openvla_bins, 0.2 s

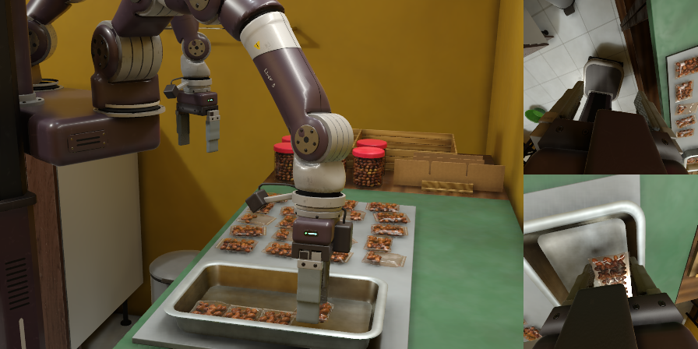R 68 174 881, -4 99 14, -24 12 -96, 65. L -150 -73 1539, -1 97 26, 70 19 -68, 94. Base. Camera 1248, 1 -97 -26

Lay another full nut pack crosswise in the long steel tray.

127 137 131 128 128 128 154 128 128 128 128 128 128 255 128 128 128
